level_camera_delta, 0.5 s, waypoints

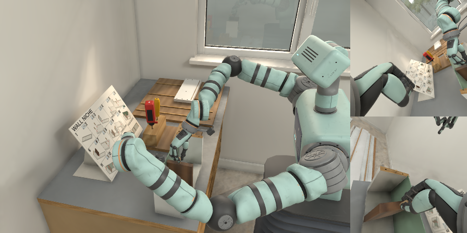R 5 721 861, 1 100 -5, -88 -1 -48, 3, tips 13 31 105, 20 47 106, 6 46 105. L -146 556 698, -12 91 41, 24 42 -88, 0, tips 18 -37 67, 14 -40 105, 5 -37 63. Base. Camera 912, -1 52 85, 100 2 0

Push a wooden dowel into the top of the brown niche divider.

R500500500500500500515t500491500i500509500m500510500 L500500500500500500500t500500500i500500500m500501501 B500500500
